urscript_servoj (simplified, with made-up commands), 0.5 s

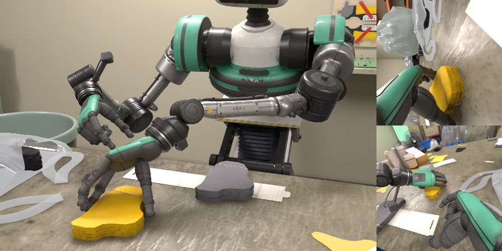R joints 28 35 13 114 74 -77 29, 553 -235 74, 1 76 -66, 100 0 1, 47, tips 15 4 124, 16 89 125, 6 44 74, -10 40 67, -21 39 59. L joints 92 -1 -73 52 50 -39 -35, 752 -131 18, 66 11 -74, -20 98 -3, 96, tips 15 12 123, 21 -105 124, 4 -106 125, -12 -107 122, -28 -103 103. Torso joints 107. Base. Camera 1303 198 365, -90 -32 -29, -33 94 -1
right: servoj([0.4870, 0.6057, 0.2289, 1.9850, 1.2895, -1.3452, 0.5107])
right: rq_move(130)
right: set_thumb([0.015, 0.004, 0.124])
right: set_index([0.016, 0.089, 0.125])
right: set_middle([0.006, 0.044, 0.074])
right: set_ring([-0.010, 0.040, 0.067])
right: set_little([-0.021, 0.039, 0.059])
left: servoj([1.6021, -0.0229, -1.2782, 0.9031, 0.8765, -0.6846, -0.6110])
left: rq_move(0)
left: set_thumb([0.015, 0.012, 0.123])
left: set_index([0.021, -0.105, 0.124])
left: set_middle([0.004, -0.106, 0.125])
left: set_ring([-0.012, -0.107, 0.122])
left: set_little([-0.028, -0.103, 0.103])
set_torso([0.107])
set_base([0.000, 0.000, 0.0000])

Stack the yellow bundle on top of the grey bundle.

right: set_thumb([0.015, 0.005, 0.124])
right: set_index([0.016, 0.090, 0.125])
right: set_middle([0.006, 0.043, 0.074])
right: set_little([-0.021, 0.040, 0.060])
left: rq_move(48)
left: set_thumb([0.015, 0.000, 0.125])
left: set_index([0.021, -0.099, 0.126])
left: set_middle([0.004, -0.102, 0.125])
left: set_ring([-0.012, -0.097, 0.122])
left: set_little([-0.028, -0.098, 0.105])
set_base([0.000, 0.000, 0.0001])
